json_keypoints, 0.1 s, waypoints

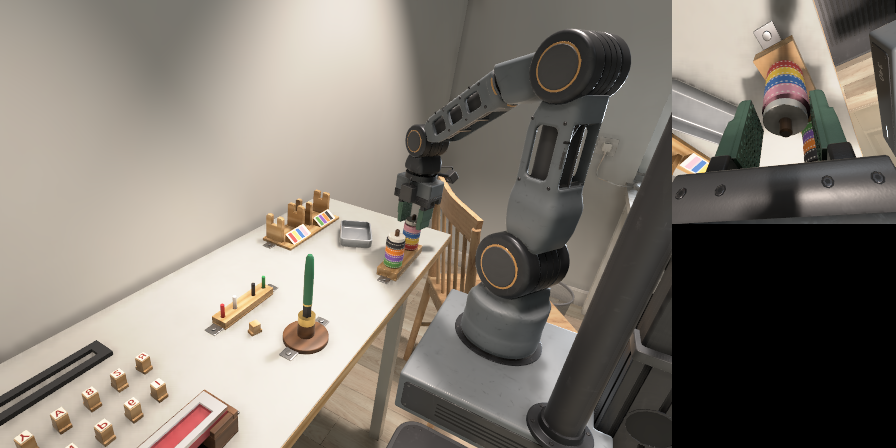R 309 -154 96, 0 0 -100, -96 29 0, 44. Base. Camera 46 704 494, 43 -79 -44, -86 -51 7
{"arm": {"points": [309.0, -153.9, 215.8, 339.5, -163.1, 95.8, 278.4, -144.8, 95.8]}, "base": [0.0, 0.0, 0.000]}

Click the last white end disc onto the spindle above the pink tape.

{"arm": {"points": [308.6, -153.7, 221.8, 339.5, -163.1, 101.9, 278.4, -144.7, 101.7]}, "base": [0.3, 0.0, 0.000]}
